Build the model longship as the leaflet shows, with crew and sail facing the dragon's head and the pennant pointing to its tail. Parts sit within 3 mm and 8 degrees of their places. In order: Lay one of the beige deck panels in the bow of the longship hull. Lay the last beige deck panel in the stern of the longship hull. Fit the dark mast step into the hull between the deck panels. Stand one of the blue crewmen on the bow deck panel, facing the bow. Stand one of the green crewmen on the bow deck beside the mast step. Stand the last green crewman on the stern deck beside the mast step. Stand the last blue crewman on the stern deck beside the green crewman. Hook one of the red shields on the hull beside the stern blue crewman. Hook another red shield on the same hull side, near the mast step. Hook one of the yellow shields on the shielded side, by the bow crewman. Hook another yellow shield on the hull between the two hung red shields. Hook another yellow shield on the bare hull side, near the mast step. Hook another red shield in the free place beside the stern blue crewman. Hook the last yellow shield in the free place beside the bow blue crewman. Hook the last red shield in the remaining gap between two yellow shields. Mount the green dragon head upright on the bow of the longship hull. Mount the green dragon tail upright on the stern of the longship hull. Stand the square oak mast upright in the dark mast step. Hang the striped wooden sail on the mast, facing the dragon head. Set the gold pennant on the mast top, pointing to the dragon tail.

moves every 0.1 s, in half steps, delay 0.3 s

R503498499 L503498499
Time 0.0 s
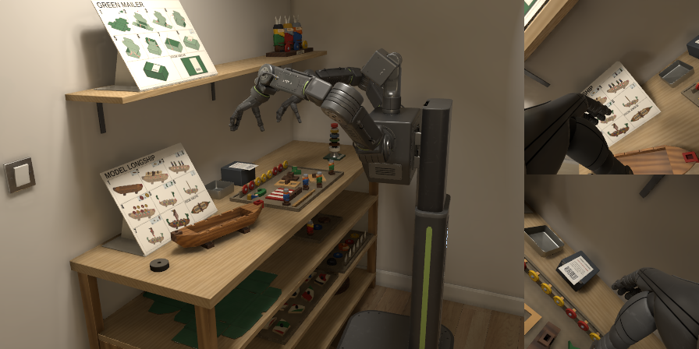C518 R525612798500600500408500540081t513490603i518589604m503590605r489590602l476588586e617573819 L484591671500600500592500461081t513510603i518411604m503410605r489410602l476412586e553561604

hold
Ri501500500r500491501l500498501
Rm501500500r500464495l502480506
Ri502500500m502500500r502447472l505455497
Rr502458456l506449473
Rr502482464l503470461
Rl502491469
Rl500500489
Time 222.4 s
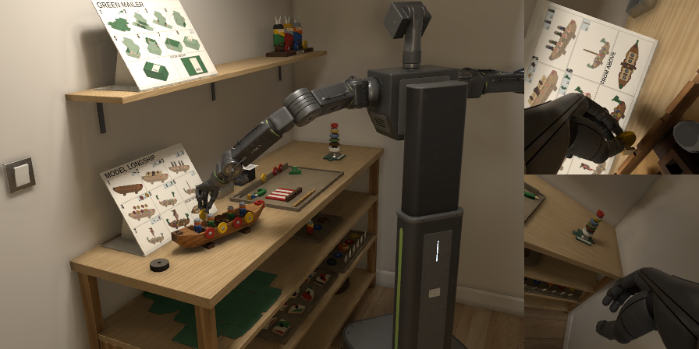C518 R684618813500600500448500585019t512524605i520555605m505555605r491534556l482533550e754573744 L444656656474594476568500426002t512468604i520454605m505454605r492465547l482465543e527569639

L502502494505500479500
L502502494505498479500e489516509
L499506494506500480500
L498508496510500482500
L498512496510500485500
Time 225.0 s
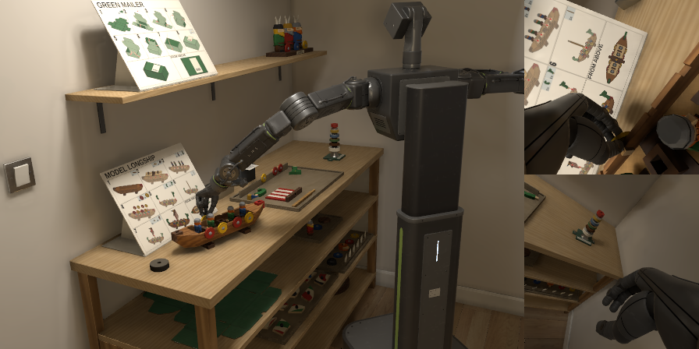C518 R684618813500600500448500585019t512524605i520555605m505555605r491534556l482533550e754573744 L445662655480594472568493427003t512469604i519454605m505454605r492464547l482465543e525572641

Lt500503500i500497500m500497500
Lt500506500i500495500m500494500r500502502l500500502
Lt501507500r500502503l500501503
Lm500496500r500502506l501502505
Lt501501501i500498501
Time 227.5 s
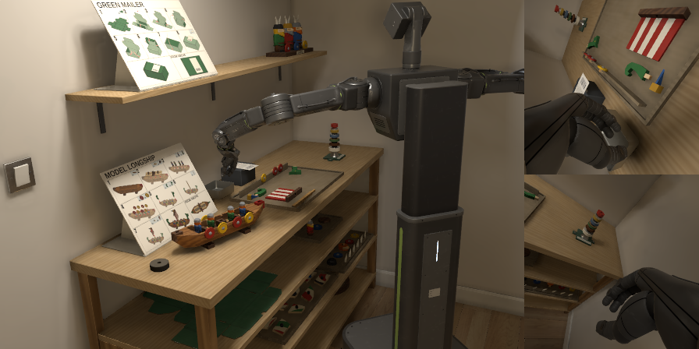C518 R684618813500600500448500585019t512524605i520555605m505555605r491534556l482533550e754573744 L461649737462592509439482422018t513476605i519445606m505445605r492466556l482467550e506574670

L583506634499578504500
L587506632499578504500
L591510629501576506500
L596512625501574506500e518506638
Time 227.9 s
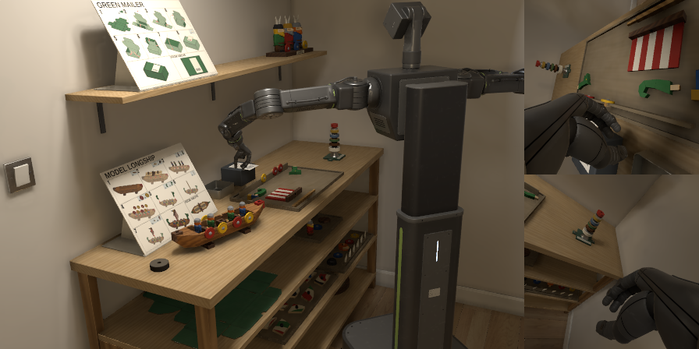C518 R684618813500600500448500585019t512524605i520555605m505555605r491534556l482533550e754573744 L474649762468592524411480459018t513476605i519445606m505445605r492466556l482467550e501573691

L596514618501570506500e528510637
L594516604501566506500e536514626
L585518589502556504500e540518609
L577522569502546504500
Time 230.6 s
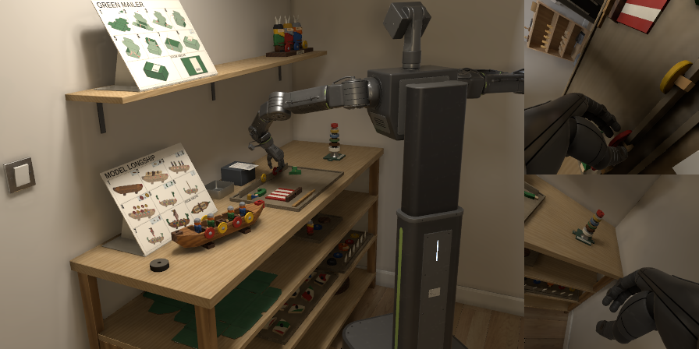C518 R685618813500600500448500585019t512524605i520555605m505555605r491534556l482533550e754573744 L508668803492590542412473540020t513477605i519444606m505444605r492466556l482467550e514585736

Li500506500m500505500
Lt500494500i500507500m500505500
Lt500494500i500507500m500505500
Lt500494500i500507500m500506500
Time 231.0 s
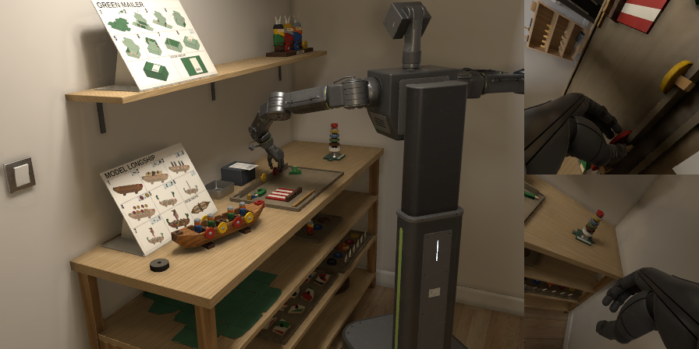C518 R685618813500600500448500585019t512524605i520555605m505555605r491534556l482533550e754573744 L508668804492590542412473540010t513472605i520450606m505449605r492466556l482467550e514585736

Lt500499499i500502499m500506500
Lt500494498i499506498m500502499
Lt501488496i499506498m500502498r500500499l500500499
Lt501483494i499507497m499503497r500500497l501500498
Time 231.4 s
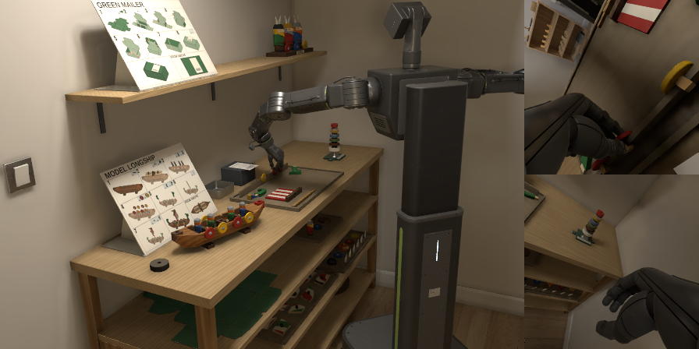C518 R685618813500600500448500585019t512524605i520555605m505555605r491534556l482533550e754573744 L508667803492590542412473540004t513470606i520454607m505454606r492466556l482467550e514585736

L498496499t501482494m499504497
L498484499t501484494r500500497l501500498
L498464496i498508497l500500498
L493438488501496498500r500500498l500500498
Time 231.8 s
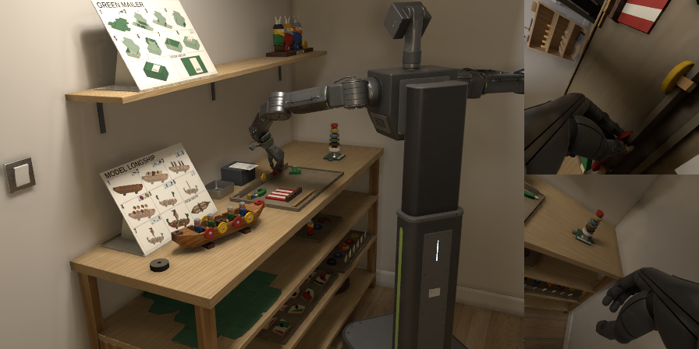C518 R685618813500600500448500585019t512524605i520555605m505555605r491534556l482533550e754573744 L508668803492590542412474540002t513469605i521455606m505454605r492466553l483467548e514585736

L487420472501488498500
L469420435499468497500i497507497r500500498l500500498
L454432397498450496500e445446371
L442450369499436494500t504484495i498504498m500506498r500500498l500499498
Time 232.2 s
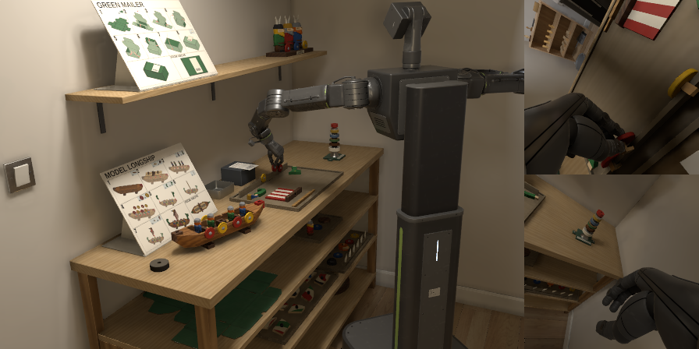C518 R685618814500600500448500585019t512524605i520555605m505555605r491534556l482533550e754573744 L507659802492590542411474538001t511469605i521457606m505453605r492466551l482467546e510580732

L438462356498430492500
L437472354500426490500
L434476354500426490500t505484494r499499499l500499499
L434480354501426491500
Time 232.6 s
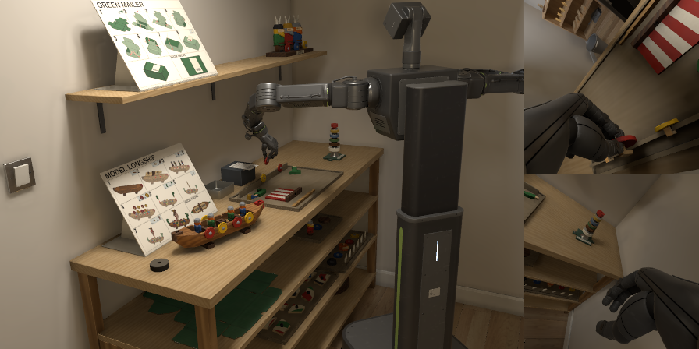C518 R684618813500600500448500585019t512524605i520555605m505555605r491534556l482533550e754573744 L497649782480591537403476506001t511469605i520457606m505453605r492467549l482466544e501572706

L434482354503426492500
L434486354503426492500
L433488353503426492500i499505498r500499499e555520368
L432490355502426494500e562518380
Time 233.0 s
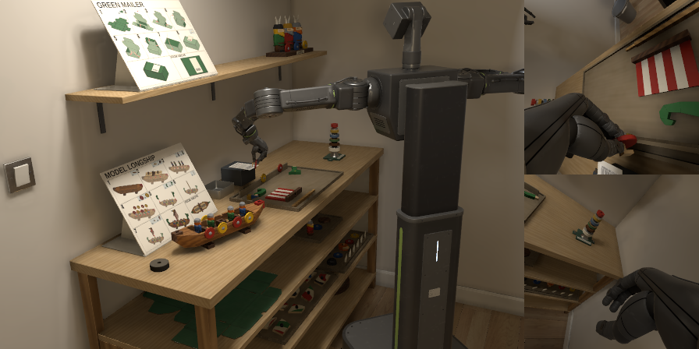C518 R684618813500600500448500585019t512524605i520555605m505555605r491534556l482533550e754573744 L485645757471592526409482463001t511469605i520457606m505453605r491466548l482465543e504573676

L433494356504426493500e565516394
L432496355503426495500
L432494355505426496500
L432496355505426496500
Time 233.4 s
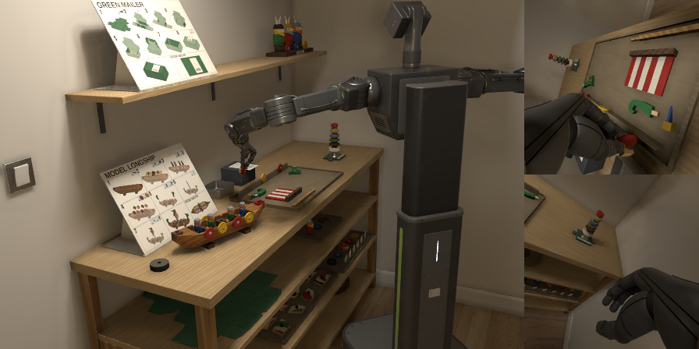C518 R684618813500600500448500585019t512524605i520555605m505555605r491534556l482533550e754573744 L473644731466593514434487426001t512469605i520457606m505453605r491465547l482465543e514576654

L432498355507426497500
L430500354506424499500
L430502354506424499500
L430504354504424501500
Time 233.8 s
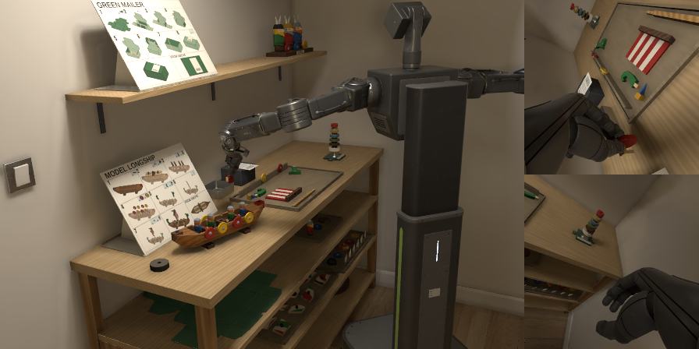C518 R684618813500600500448500585019t512524605i520555605m505555605r491534556l482533550e754573744 L461643705465594502472491404001t512469605i520457606m505453605r492465547l482465543e524577642

L429506355506426502500
L429510355506426502500
L429514358506428502500t505484495m500506497r500499500
L434518366505430503500
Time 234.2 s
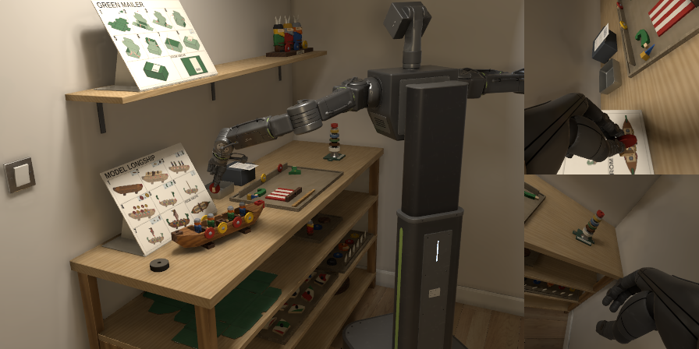C518 R684618813500600500448500585019t512524605i520555605m505555605r491534556l482533550e754573744 L449644679468594490517495402001t512469605i520457606m505453605r492465547l482465543e530577637

L441526380504438505500
L455538409502452504500
L470550441501468503500
L483552472499482502500
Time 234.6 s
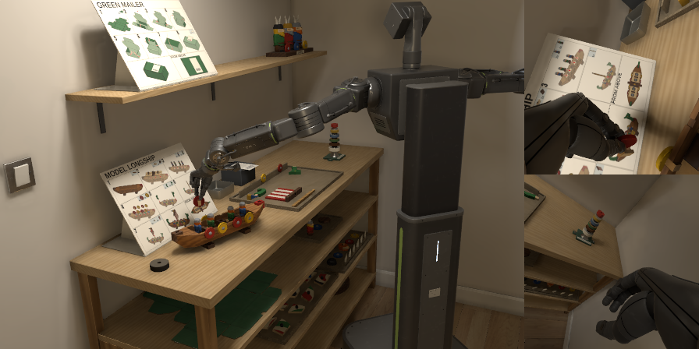C518 R684618813500600500448500585019t512524605i520555605m505555605r491534556l482533550e754573744 L438647655473595481556499417001t512469605i520457606m506453605r492464547l482465543e529580637

L492546490
L497528501
Lt506483494m499506497
hold
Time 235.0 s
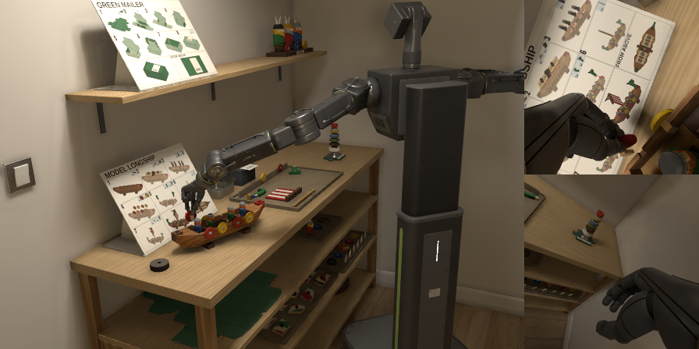C518 R684617813500600500448500585019t512524605i520555605m505555605r491534556l482533550e754573744 L434656647476595478568500427001t512469605i520457606m506453605r492464547l482465543e527587641

hold
hold
hold
hold
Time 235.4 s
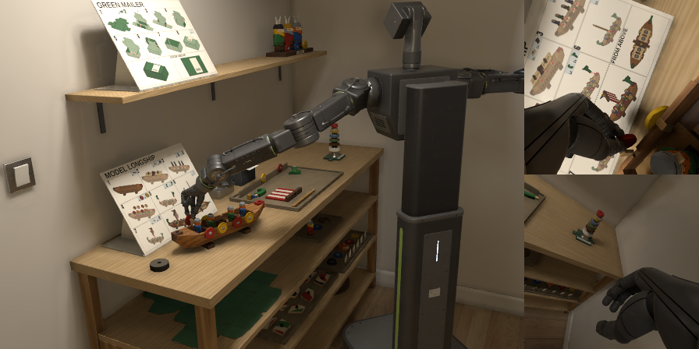C518 R684618813500600500448500585019t512524605i520555605m505555605r491534556l482533550e754573744 L434657647475594478568500426001t513469605i520456606m505454605r492464547l482465543e527588642

hold
L501500503
hold
hold
hold
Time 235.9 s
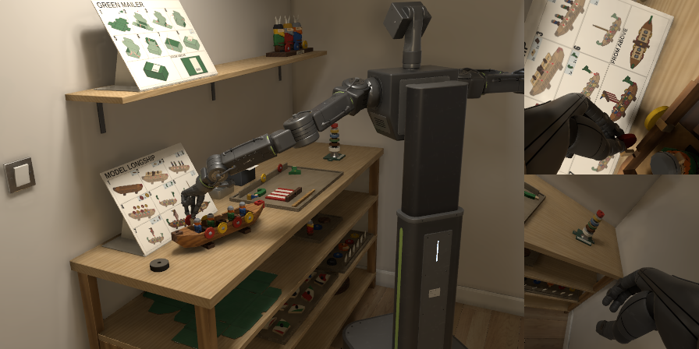C518 R684618813500600500448500585019t512524605i520555605m505555605r491534556l482533550e754573744 L434657647475594478568500426002t513469605i520456606m505454605r492464547l482465543e526588642

L504500498497492501500
L506500494493482503500
L507500493491476503500e492440494
L509500494491476503500
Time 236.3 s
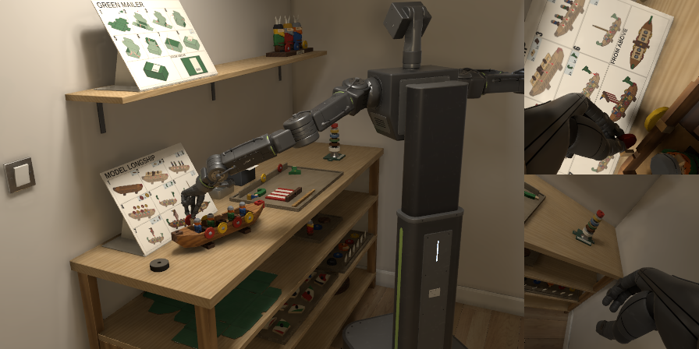C518 R684618813500600500448500585019t512524605i520555605m505555605r491534556l482533550e754573744 L433657647475594477568500427002t513469605i520456606m505454605r492464547l482465543e526587642

L507504497492484504500
L506508499493492507500
L503510502492498509500t503484494i498507497
L504510501492500509500
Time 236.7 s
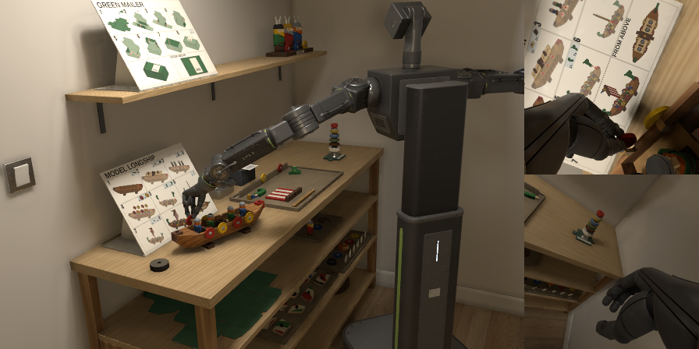C518 R684618813500600500448500585019t512524605i520555605m505555605r491534556l482533550e754573744 L435657646477592469577498436002t514469605i520456606m505454605r492464547l482465543e524577642

L503510502492500509500
L504510501492500509500
L503510502
L503510502
